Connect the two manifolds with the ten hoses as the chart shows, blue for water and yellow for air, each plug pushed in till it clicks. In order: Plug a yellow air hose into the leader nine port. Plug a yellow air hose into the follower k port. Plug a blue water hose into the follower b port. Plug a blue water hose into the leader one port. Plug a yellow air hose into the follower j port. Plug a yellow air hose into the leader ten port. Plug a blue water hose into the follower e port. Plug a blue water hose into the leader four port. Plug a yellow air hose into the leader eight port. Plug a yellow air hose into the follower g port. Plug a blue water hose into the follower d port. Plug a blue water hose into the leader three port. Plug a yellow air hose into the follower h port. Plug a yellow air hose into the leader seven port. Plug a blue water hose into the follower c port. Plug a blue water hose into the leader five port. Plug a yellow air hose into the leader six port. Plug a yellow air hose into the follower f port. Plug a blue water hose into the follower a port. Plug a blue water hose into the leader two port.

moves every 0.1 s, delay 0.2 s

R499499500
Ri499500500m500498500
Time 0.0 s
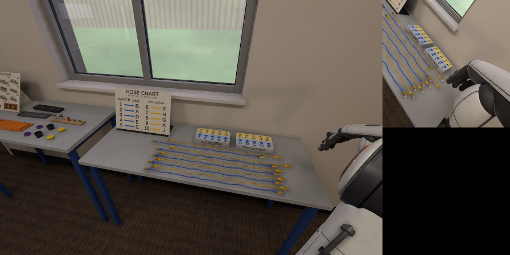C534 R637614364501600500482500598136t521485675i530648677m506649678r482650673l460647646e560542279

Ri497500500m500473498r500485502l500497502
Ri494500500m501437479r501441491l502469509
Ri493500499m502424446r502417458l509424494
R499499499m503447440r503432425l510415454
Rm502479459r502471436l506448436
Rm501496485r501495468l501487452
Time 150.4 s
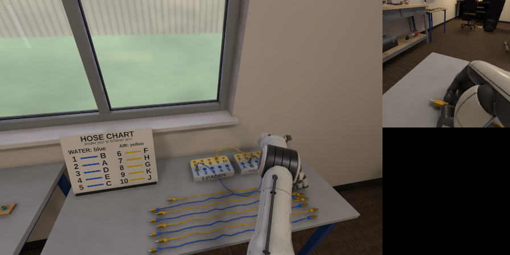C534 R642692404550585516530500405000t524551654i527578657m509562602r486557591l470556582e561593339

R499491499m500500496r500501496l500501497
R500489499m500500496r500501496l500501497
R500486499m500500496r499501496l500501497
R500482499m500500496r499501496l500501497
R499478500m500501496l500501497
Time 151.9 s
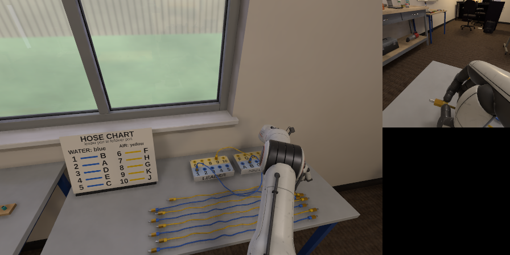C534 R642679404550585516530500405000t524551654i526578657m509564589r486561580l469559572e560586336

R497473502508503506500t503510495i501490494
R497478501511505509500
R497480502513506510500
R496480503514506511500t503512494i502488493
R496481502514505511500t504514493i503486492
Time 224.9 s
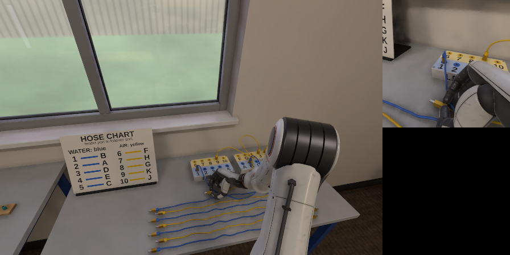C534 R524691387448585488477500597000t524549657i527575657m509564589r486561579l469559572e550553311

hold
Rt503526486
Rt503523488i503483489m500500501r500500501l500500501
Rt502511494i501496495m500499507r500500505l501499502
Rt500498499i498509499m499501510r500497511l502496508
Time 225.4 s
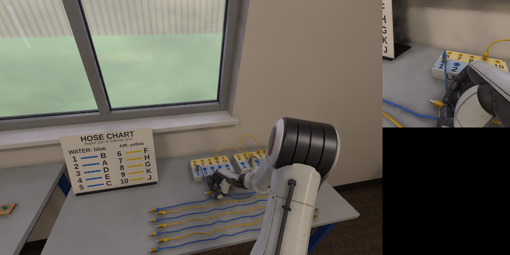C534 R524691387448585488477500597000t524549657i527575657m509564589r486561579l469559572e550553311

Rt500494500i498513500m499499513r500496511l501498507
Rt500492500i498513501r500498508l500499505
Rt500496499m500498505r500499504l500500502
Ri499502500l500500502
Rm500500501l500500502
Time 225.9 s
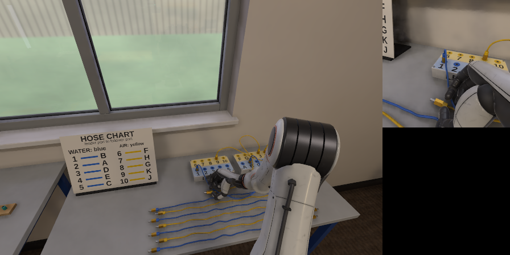C534 R524691387448585488477500597009t525545656i525588656m509562604r486557592l469556580e550553311

R502494500i500499500l500500503
R506488501i500499500
R510483501
R513481502l501499501
R514480503i500499500
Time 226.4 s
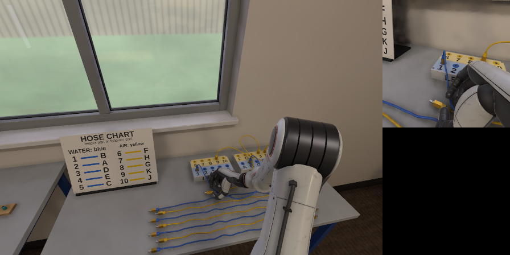C534 R525689387448585488477500597011t524544655i525590657m509562605r486557593l469556584e550552310

R513481502l501500500
R509485501
hold
hold
hold
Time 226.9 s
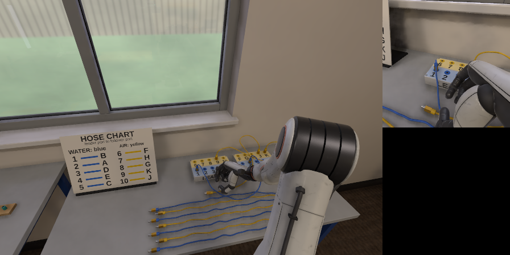C534 R532679388448585488477500597010t525544655i525590657m509562605r486557594l470556584e550548304

hold
R489494497500505500500
R478490494500510500500
R470489492500508499500
R467492492
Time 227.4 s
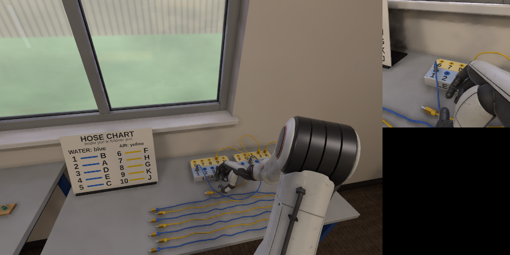C534 R531679388448585488478500598010t524544655i525590657m509562605r486557594l470556584e549547303

R466500492
R470509492
R478517495
R486523497
R495524498
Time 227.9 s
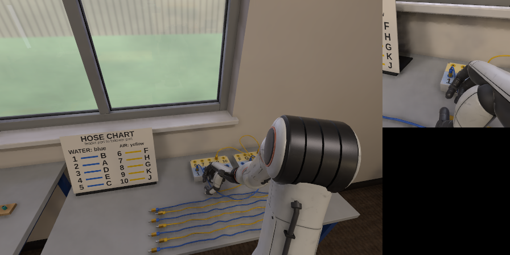C534 R515676385448585493487500599010t525544655i525590657m509562605r486557594l470556584e540543297

R503522499
R511515501
R518508501
R522504502
R522503502
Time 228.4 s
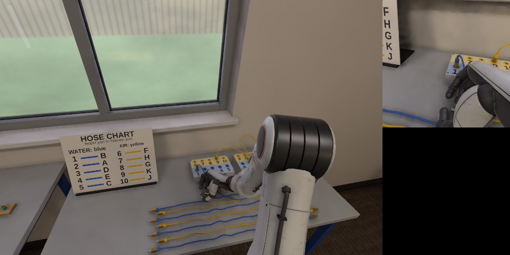C534 R511688384448585492487501599010t525544655i525590657m509562605r486557594l470556584e542548306

R520504502
R517503502
R511503501
R505503499
R501502499
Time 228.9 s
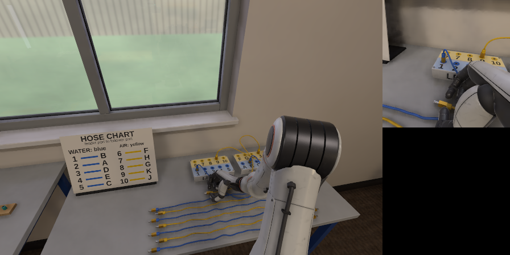C534 R522691386448585493487500599010t525544655i525590657m509562605r486557594l470556584e548551309

R500500500
Rt499500500
hold
hold
Rt499503500i500496500
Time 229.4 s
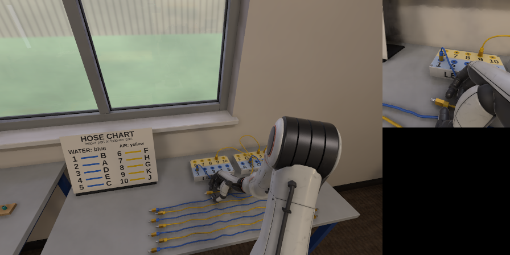C534 R524692386448585493487500599010t525544655i525590657m509562605r486557594l470556584e548551310

Rt500504500i501495500
Rt500504500i501495500
Rt500503500i501494500
Rt500503500i500495500
Ri500494500
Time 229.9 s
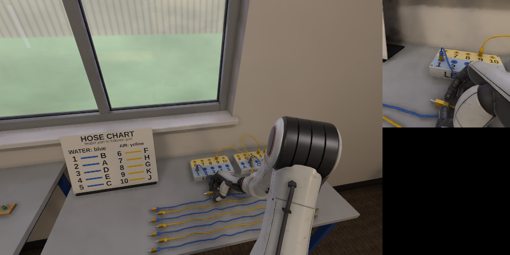C534 R524692386448585493487500599004t525548655i526585657m509562605r486557594l470556584e548551310

Rt499503500i500494500
Rt500504500i501494500
Rt500501500i501498499
Rt501510495i502490494m500500498r500501498l500500498
Rt502518490i503482489m500499495r500500496l500500496
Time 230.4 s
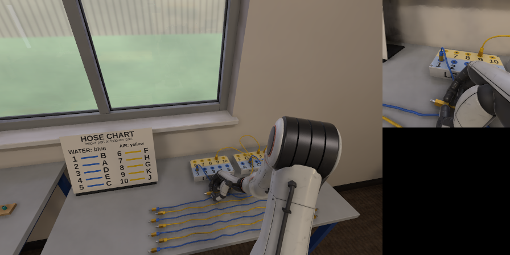C534 R524692386448585493487500599000t525550656i526579658m509562605r486557594l470556584e548551310

Rt503523487i504478486r500500496l501500496
R500499499t502519490i503482489m500500495r500500496l501501496
R500497499t502516492i502485491m500500495r500500496l501501496
R500494500t501512494i502489494r500501496
R500490500m500500496r499501496l500501497
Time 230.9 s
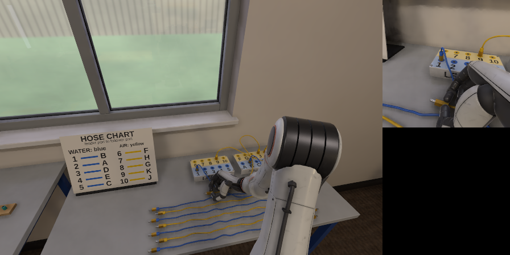C534 R524692386448585493487500599000t524550656i526578657m509561599r486557588l470556579e548551309

R500487499m500500496r499501496l500501497
R500483499m500500496r499501496l500501497
R500480499t502513494i502488494m500501496r500501497l500501497
R500480499r500502498l500501498
R500483499t502515492i503486492m500502498r500502498
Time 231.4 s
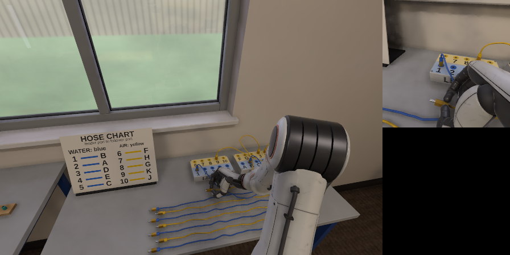C534 R524685386448585493487500599000t524550656i526578657m509561592r486558582l469558574e547548305

R500490500t502518491i503484490
R500497500500500501500t502516492i503485491m500502499r499502499l500501499
Rt502514493i500486492m500501499r499502499
R500500499t502511494i498489493
hold
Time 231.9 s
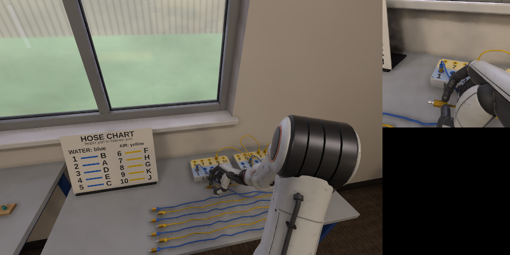C534 R524680386447585493487500599000t523551655i528578658m509564589r486561579l469560572e545545300

R500499499
Rt502511495
hold
R500494499
R501482500501500498500
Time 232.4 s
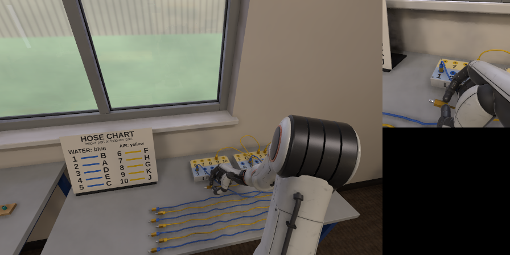C534 R524680386447585493487500599000t523551655i528578658m509564589r485561579l468560572e545545300

R502468500502499495500
R502457500503498490500t502513494i501486492
R502453501504498485500t502515492i502484490
R502453501505497483500t502517491i502482489
R503457502505497483500t503519490i504480487
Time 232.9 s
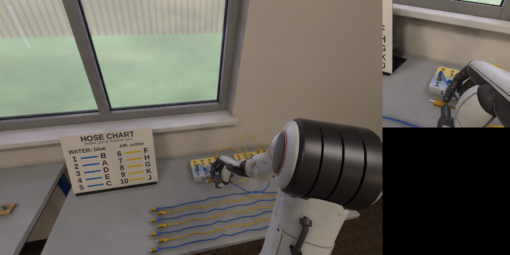C534 R525665386457590496486498599000t523551655i527578658m509564589r485561579l468560572e541540289

R504460503505497483500t503521489i505478486
R504461505505497482500t503522488i504477484
R505463507505497482500
R506466510505497482500
R508471514504497483500
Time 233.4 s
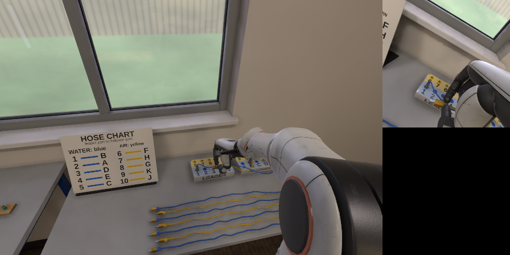C534 R528646388485599503481494598000t523551655i526578658m509564589r485561579l468560572e533535266

R510476519505498483500
R512485524505498483500
R511492527505497483500
R509498528505497484500
R507499527505498485500t502522489
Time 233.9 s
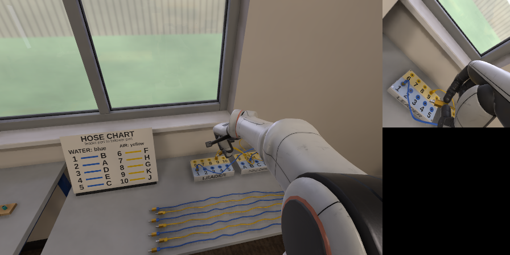C534 R535631398517598513474492596000t523551655i526578658m509564589r485561579l468560572e532535262

R506501525505498485500
R505501524505498486500
R505503523505498487500
R505504522505498488500
R505506522504498487500
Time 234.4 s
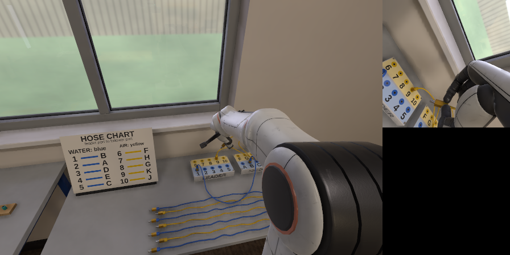C534 R541630414544587522468492594000t522551655i526578658m509564589r485561579l468560572e531536273

R504507523504498487500
R504510522505498487500
R504515522505498487500
R504520522505498486500
R504525521505498486500t501522488i505476483
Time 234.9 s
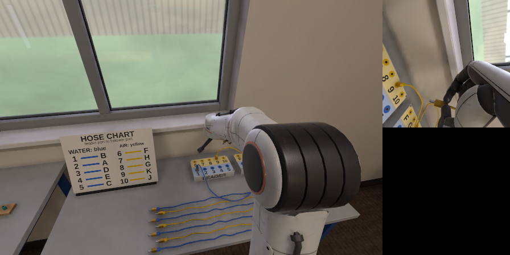C534 R544634427562573530463494593000t522551655i526578658m509564589r485561579l468560572e529539286

R503533520505497485500
R502538519505497484500
R502537513504498488500
R501530506503498493500
R501516501
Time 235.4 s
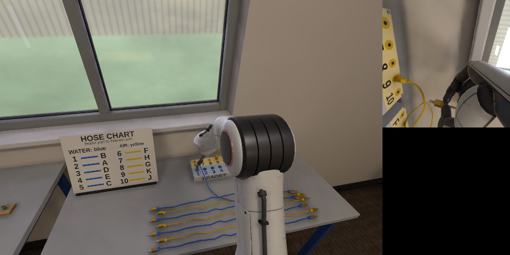C534 R546649439577552537459497591000t522551655i527578658m509564589r485561579l468560572e525547305

hold
hold
Rt500518491i504479486
Rt498513493i503484489m500501498r500501498l500500499
Rt499510495i502487492
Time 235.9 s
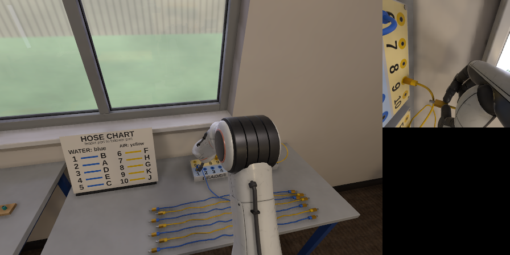C534 R546655441579548539457497590000t522551655i527577658m509564589r485561579l468560572e524551311

R501499499t500510495m501500500r500500499l501500500
R502499499m500499501r500500501
hold
hold
hold
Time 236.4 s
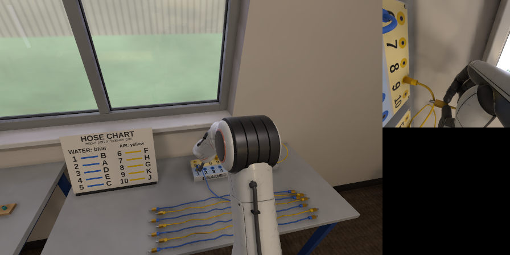C534 R546655441579548539457497590000t521551655i526577658m509564588r486562579l468560571e524551311

R500509499
R500518499
R501523499t501511495i503486491m500500501l501499501
R501522499t501510495i503487492
R500522498
R500521499
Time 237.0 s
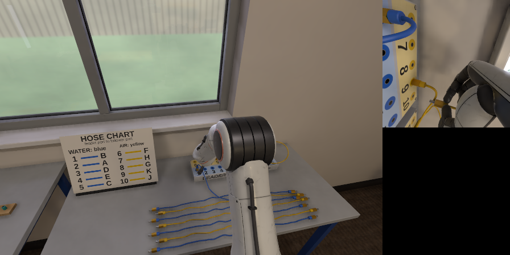C534 R546662441579548539457497590000t521551655i526577658m509564588r486562579l469560572e523554315

R500516499t504513494
R500510499t504515493i502485491
R500506499t505517492i503483490
R500505499t505519490i504481488
Rt505521489i505479487
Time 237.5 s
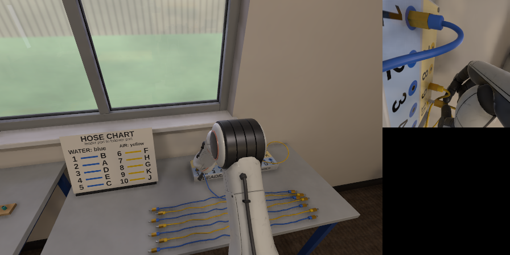C534 R546672441579548539457497590000t522551655i526577658m509564589r486562579l469559572e522558321

Rt505523488i505477485
hold
hold
R501501498
R501498498
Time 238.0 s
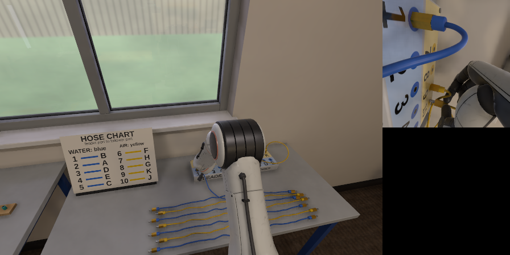C534 R546672441578548539457496590000t522552655i526577658m509564589r486562579l469559572e522559321

R501498498
R501498497
R501500497t505520490i504480487
R500501498t504515493i503484491m500501498r500501498l500501499
R500502499t503513494i502486492
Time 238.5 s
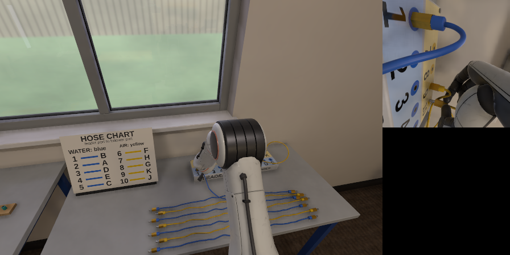C534 R547672440578548539457496590000t522552655i526578659m509564589r486562579l469559572e523558320

R501502499m500500499r500500499
R501503499t504515493i503484491m500499501
R501504499t504518491i504482489r500499501l501499501
Rt505520490i505480487m500500501
Rt505522489i505479486m500500501
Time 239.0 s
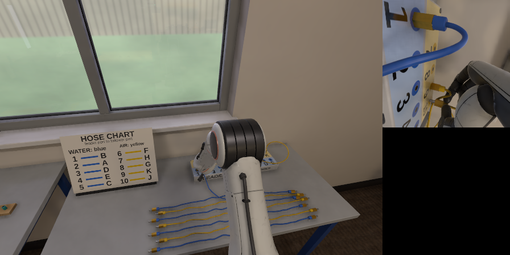C534 R547672440578548539457496590000t522552655i526577659m509564588r486562578l468560571e523559321

Rt505524487i505477484
hold
R501504498500500499500
R501501499
R501498499
R502498500
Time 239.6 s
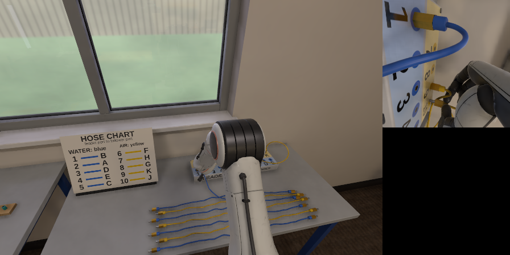C534 R547672440579548539457496590000t522552655i526578659m509564589r486561579l469559572e522559321

R502498501t505522489i505478486
R501500500t504517491i503482488m500500499r499501499l500501499
R500501499t504513494i503486492m500501498r499501498
R500502499t503512494i502487492m500500499r500501499
R501503499t503514493i501485491m500500501l501500501
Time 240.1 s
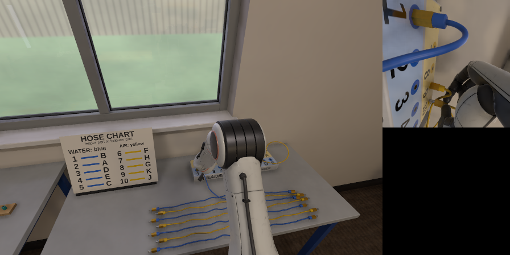C534 R547672441579548539457497590000t523552655i528578659m509564588r486562579l468560571e523559321

R501503500t504517492i503483489r500500501l501499501
R501504499t504519491i504481488
Rt505521489i504479486
Rt504522488i503477484
Rt505523488i504476484
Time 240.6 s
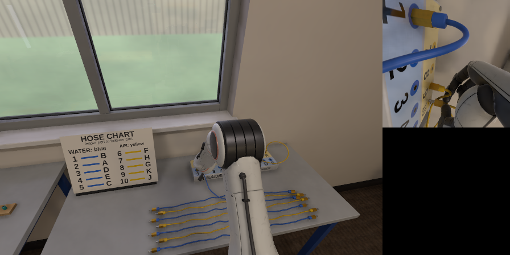C534 R547672441579548539457496590000t523552655i528578659m509564588r486562579l468559572e523559321

hold
hold
R501501499
R500499499
R499498497
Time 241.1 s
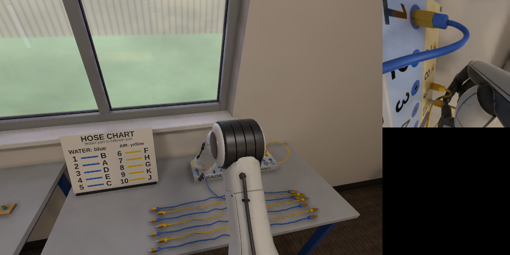C534 R547672441579548539457496590000t522552655i526578659m509564589r486562579l468559572e523559321

R498498496
R498500497t505520490i504479487
R499502498t504515493i503483490m500500498r500501498l500501499
R500502499t503512494i502487492m500500499
R501502499t504513494i503486491r500500499l501500500
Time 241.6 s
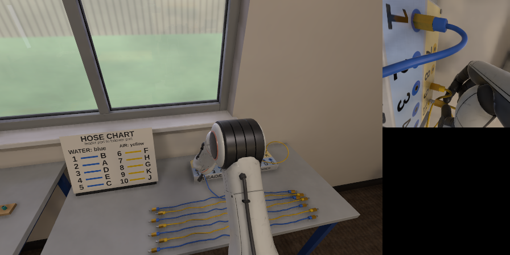C534 R546672440579548539457497590000t522552655i526578659m509564588r486562579l468559572e522558320

R501503499t504516493i503484490m500500501r499499501
R501504498t504518491i504482488
R500504498t505520490i505480487m500500501
Rt505522488i505478485
Rt505524487i505476483
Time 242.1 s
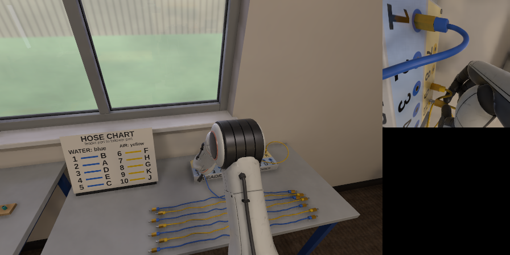C534 R546672440579548539457496590000t522552655i526578659m509564588r485561579l468560571e522559321

hold
hold
R501503498
R501501498
R501498499
R500495499
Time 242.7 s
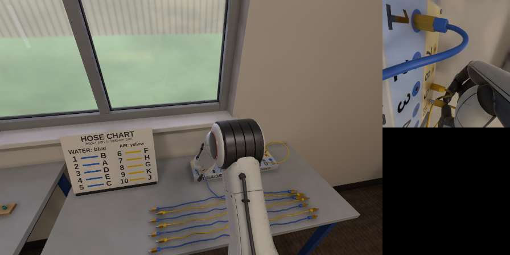C534 R546672440579548539457496590000t522552655i526578659m509564588r485561579l468560571e522559321

R500490499t505522489i504477485
R500485498t504518491i503481488m500500499r500501499
R500481499t503513494i502485491m500500498r500501498l500501499
R500478500t503512494i502486492m500500499r500501499
R501477500m500500501l501500500
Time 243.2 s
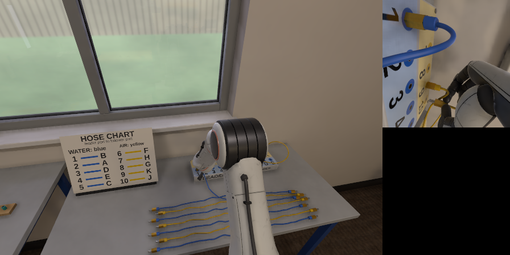C534 R546669440579548539457497590000t522552656i526578659m509564588r485561579l468560571e523556318

R501478499r500500501l501499501
R501486499
hold
hold
hold
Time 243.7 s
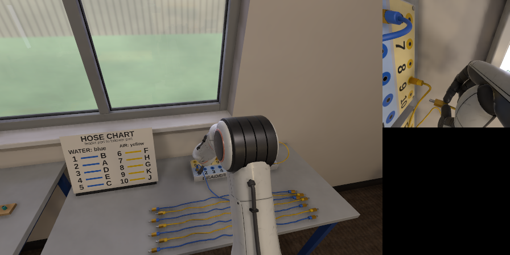C534 R546658440579548539457497590000t522552656i526578659m509564588r486562579l468560571e524552313

R500507500502500498500
R501515501503500496500
R501520502503500495500t503514493i503486491
R502518502504500495500t504516492i504484490l501500501
R501518500t503512494i503487492l501500500
